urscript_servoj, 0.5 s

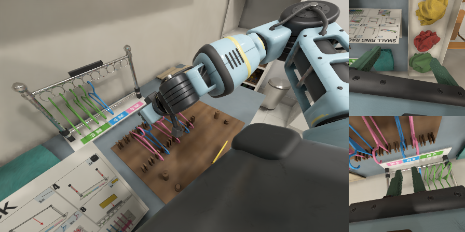R joints 141 49 -118 134 51 -62 84, 503 -171 196, 63 15 -77, -23 97 0, 22. L joints 47 124 12 106 132 -108 21, 314 443 461, 0 0 -100, 0 100 0, 110. Torso joints 377. Base. Head -37 47. Camera 188 -49 539, 54 -41 -73, -61 -80 0
servoj([2.4690, 0.8604, -2.0539, 2.3336, 0.8961, -1.0832, 1.4683]) # right
rq_move(205) # right
servoj([0.8274, 2.1581, 0.2091, 1.8533, 2.3015, -1.8763, 0.3679]) # left
rq_move(0) # left
set_torso([0.377])
set_base([0.000, 0.000, 0.0000])
set_head([-0.6510, 0.8186])

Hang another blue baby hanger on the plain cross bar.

servoj([2.1852, 0.8771, -2.1662, 2.3782, 0.4638, -1.1024, 1.6578]) # right
